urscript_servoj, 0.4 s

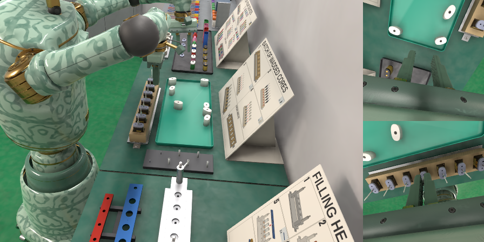R joints 131 12 -105 106 142 -91 122, 423 -6 151, -1 -2 -100, -15 -99 2, 5. L joints 113 49 -86 99 -118 112 -81, 543 233 170, 7 -12 -99, -99 8 -8, 30. Torso joints 226. Base. Camera 411 -941 678, 10 79 -60, 100 -8 5
servoj([2.2843, 0.2160, -1.8397, 1.8444, 2.4777, -1.5881, 2.1266]) # right
rq_move(243) # right
servoj([1.9657, 0.8540, -1.5053, 1.7228, -2.0552, 1.9578, -1.4101]) # left
rq_move(185) # left
set_torso([0.226])
set_base([0.000, 0.000, 0.0000])

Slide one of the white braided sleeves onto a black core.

servoj([2.2674, -0.0899, -1.8092, 1.5592, 2.5334, -1.5936, 2.1533]) # right
rq_move(240) # right
